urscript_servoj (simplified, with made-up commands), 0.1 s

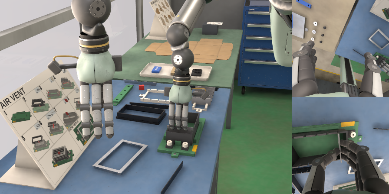R joints 80 33 -113 114 -58 -17 75, 398 -92 74, 0 15 -99, -1 99 15, 0, tips 0 -9 145, 23 7 146, 0 7 146, -23 7 147. L joints -35 128 28 111 -66 23 -114, 479 392 325, -1 1 -100, 34 -94 -1, 126, tips 0 76 145, 23 -74 147, 0 -74 147, -23 -74 147. Torso joints 891. Base. Camera 166 1087 679, 26 -88 -38, -96 -28 -2
right: servoj([1.4023, 0.5756, -1.9703, 1.9877, -1.0088, -0.2912, 1.3158])
right: rq_move(255)
right: set_thumb([0.000, -0.009, 0.145])
right: set_index([0.023, 0.007, 0.146])
right: set_middle([0.000, 0.007, 0.146])
right: set_ring([-0.023, 0.007, 0.147])
left: servoj([-0.6127, 2.2365, 0.4803, 1.9319, -1.1541, 0.4060, -1.9939])
left: rq_move(0)
left: set_thumb([0.000, 0.076, 0.145])
left: set_index([0.023, -0.074, 0.147])
left: set_middle([0.000, -0.074, 0.147])
left: set_ring([-0.023, -0.074, 0.147])
set_torso([0.891])
set_base([0.000, 0.000, 0.0000])

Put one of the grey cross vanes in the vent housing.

right: servoj([1.3925, 0.5738, -1.9734, 1.9790, -1.0000, -0.2977, 1.3067])
right: set_thumb([0.000, -0.001, 0.142])
right: set_index([0.023, 0.002, 0.144])
right: set_middle([0.000, 0.004, 0.145])
right: set_ring([-0.023, 0.001, 0.145])
set_base([0.000, 0.000, 0.0002])
